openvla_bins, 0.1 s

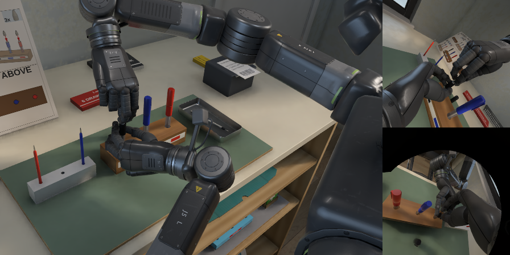R -140 -28 751, -12 79 60, 48 57 -66, 2, tips 14 39 125, 23 56 126, 6 56 125, -10 43 56, -22 42 51. L -144 10 767, -50 -39 77, 87 -21 45, 9, tips 16 -35 124, 23 -58 126, 7 -59 125, -10 -43 56, -22 -41 51. Base. Camera 1376, 12 -79 -60

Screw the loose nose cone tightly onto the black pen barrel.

127 128 127 127 128 129 0 128 128 128 128 128 128 128 128 128 128 128 128 128 128 128 128 128 128 128 128 128 0 128 128 128 128 128 128 128 128 128 128 128 128 128 128 128 128 128 128
